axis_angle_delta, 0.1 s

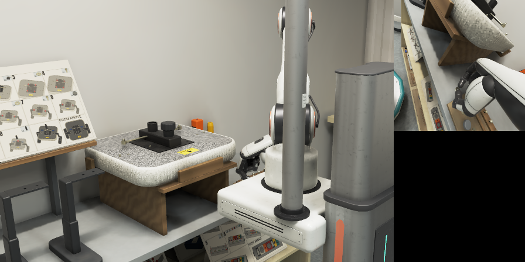R 419 -249 62, 3 2 -100, 77 63 4, 1, tips 25 50 155, 26 81 157, 9 63 91, -15 59 82, -31 58 74. Base. Camera -692 1026 748, 72 -64 -27, -67 -74 -3

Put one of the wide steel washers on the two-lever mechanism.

position: 0.9 -2.1 5.0; rotation: 0.59 0.81 -0.05 0.4; gripper: 0.0; thumb: 0.0 0.5 -0.2; index: 0.1 -0.3 -0.2; middle: 0.0 0.0 0.0; ring: 0.0 0.0 0.0; little: 0.1 0.0 0.1
base: 0.0 0.0 0.0
